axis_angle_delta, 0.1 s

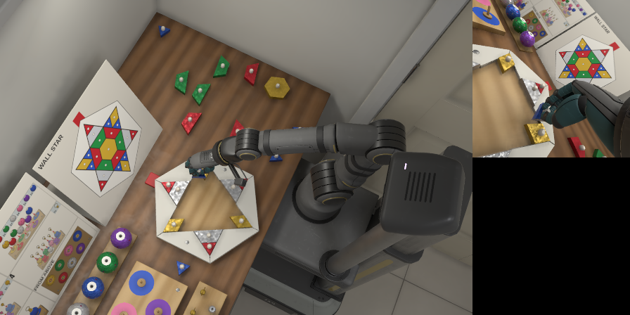R 387 128 75, 1 0 -100, 92 40 1, 3, tips 13 31 104, 20 46 105, 5 48 105. Base. Camera 221 591 1461, 6 -37 -93, -90 -43 11

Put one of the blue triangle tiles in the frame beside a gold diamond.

position: 0.1 0.1 -0.9; rotation: 0.25 -0.22 0.94 4.8; gripper: 0.0; thumb: 0.1 0.9 -0.3; index: -0.1 -0.4 -0.2; middle: 0.0 -0.5 -0.2
